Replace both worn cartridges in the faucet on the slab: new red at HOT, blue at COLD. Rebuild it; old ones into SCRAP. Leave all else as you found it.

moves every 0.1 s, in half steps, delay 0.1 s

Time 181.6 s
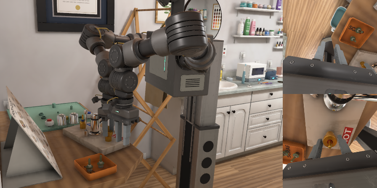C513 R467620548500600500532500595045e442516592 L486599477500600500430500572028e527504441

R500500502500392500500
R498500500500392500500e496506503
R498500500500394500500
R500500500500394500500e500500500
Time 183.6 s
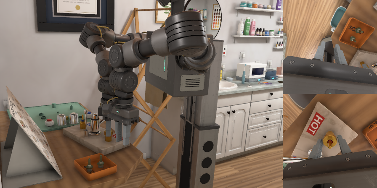C513 R467620548500600500505500400045e443514592 L486599477500600500430500572028e527504441

R500500500500500500481
hold
hold
hold
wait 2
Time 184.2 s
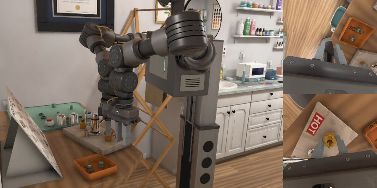C513 R467620548500600500506500400036e443515592 L486599477500600500430500572028e527504441

R500500500500524500500
R500500500500564500500
R500500500500594500500
R500500500500606500500
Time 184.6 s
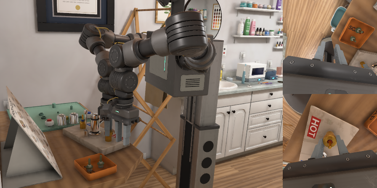C513 R467620548500600500476500403036e442516593 L486599477500600500430500572028e527504441

R500500500500606500500
R500500500500608500500
R500500500500608500500
R500500500500606500500
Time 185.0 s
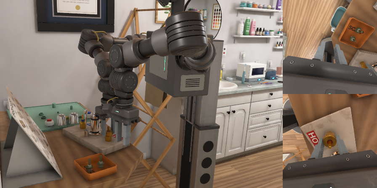C513 R467620548500600500410500456036e439523595 L486599477500600500430500572028e528504441

R500500500500606500500
R500500500500608500500e498512502
R500500500500606500500e500498500 Le500498500
R500500500500606500500
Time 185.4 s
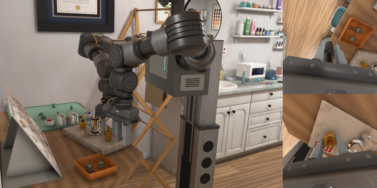C513 R467620548500600500405500532036e439526595 L486599477500600500430500572028e527504441

R500500500500608500500e500498500
R500500500500606500500
R500500500500606500500e498504502 Le500498500
R500500500498606500500e500494500 Le500496500
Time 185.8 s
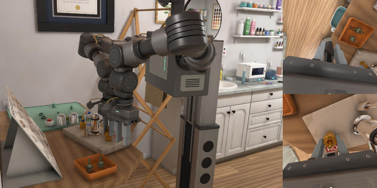C513 R467620548500600500446500584036e439527595 L486599477500600500430500572028e527504441

R500500500500606500500
R500500500500606500500e500494500 Le500498500
R500500500500608500500e498496500
R500500500500606500500
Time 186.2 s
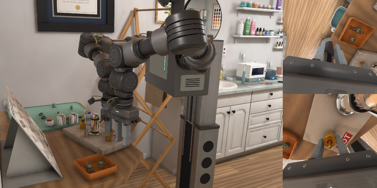C513 R467620548500600500521500598036e439527595 L486599477500600500430500572028e527504441

R500500500500606500500e500498500
R500500500500606500500
R500500500500606500500e498498500
R500500500500608500500e498496500
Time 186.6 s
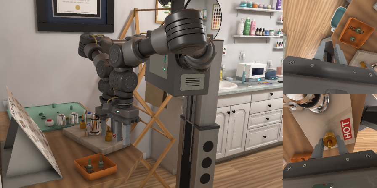C513 R467620548500600500588500547036e439527596 L486599477500600500430500572028e527503441

R500500500500606500500
R500500500500606500500e496508503
R500500502500582500500e502490498 Le502502500
R500500502500542500500
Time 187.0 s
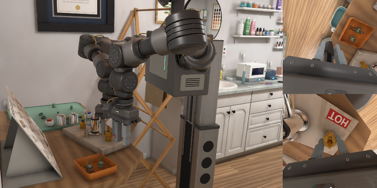C513 R467620548500600500598500483036e438528596 L486599477500600500430500572028e527503441

hold
hold
hold
R500500500500500502510
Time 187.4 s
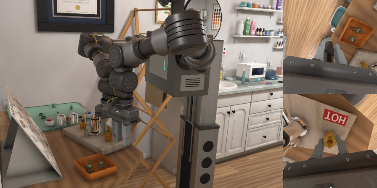C513 R467620548500600500596500472036e439526596 L486599477500600500430500572028e527503441

hold
R500500500500500500500
hold
R500500500500476500500
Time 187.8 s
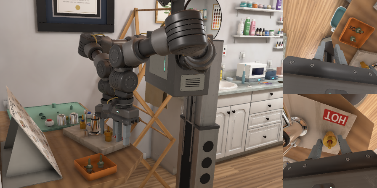C513 R467620548500600500596500472046e439526595 L486599477500600500430500572028e527504441

R500500502500436500500
R500498502500406500500
R500498500500396500500e507470493
R500500500500392500500
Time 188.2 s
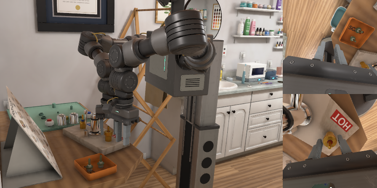C513 R467620548500600500595500531046e440522594 L486599477500600500430500572028e527503441

R500500500500394500500
R500500500500394500500e509472492
R500500500500392500500
R500498502500394500500
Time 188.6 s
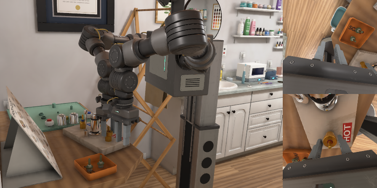C513 R467620548500600500546500589046e442517592 L486599477500600500430500572028e527504441

R500498502500394500500e504492497
R500500500500394500500
R500502500500394500500e496508503
R500500500500394500500
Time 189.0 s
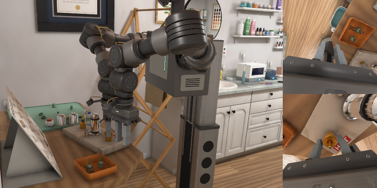C513 R467620548500600500471500596046e443516592 L486599477500600500430500572028e527503441

R500500500500392500500e500502500
R500498500500392500500
R502500502500394500500e500500500
R500500502500394500500e495504505
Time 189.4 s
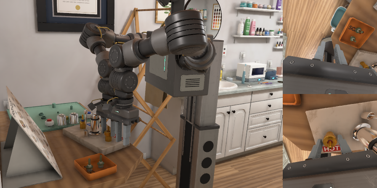C513 R467620548500600500412499548046e443515592 L486599477500600500430500572028e527504441

R498500500500394500500
R500500500500392500500e498498502
R500498500500392500500
R500500500500394500500e496508503
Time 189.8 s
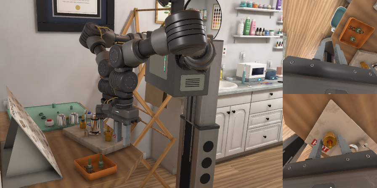C513 R467620548500600500404500472046e443515592 L486599477500600500430500572028e527504441

R500500500500394500500
R500500502500394500500e496508503
R500498500500394500500
R500500500502394500500e500498500
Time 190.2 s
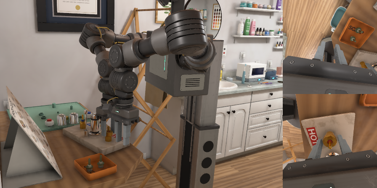C513 R467620548500600500443500418046e442515592 L486599477500600500430500572028e527503441

R500500500500394500500e498500502
R500500502500416500500
R500500500500458500500
R500500500
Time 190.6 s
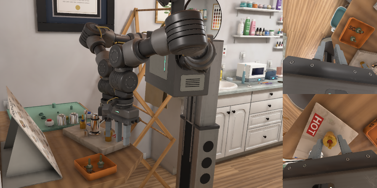C513 R467620548500600500506500400046e443514592 L486599477500600500430500572028e527504441

hold
hold
R500500500500500500480
hold
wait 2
